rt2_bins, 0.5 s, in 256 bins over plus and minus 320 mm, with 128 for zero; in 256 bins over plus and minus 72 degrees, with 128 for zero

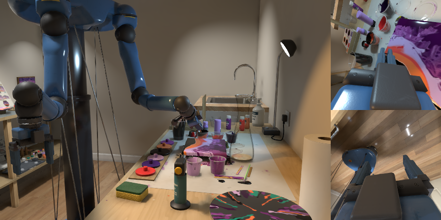R 363 -499 132, 0 0 -100, 1 -100 0, 94. L 516 295 128, -2 79 -62, 50 -53 -68, 9. Base. Camera 1161 -898 426, -58 80 -15, 81 59 -1

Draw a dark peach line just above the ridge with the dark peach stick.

0 128 128 128 128 128 128 0 129 125 128 128 126 124 255 128 128 128
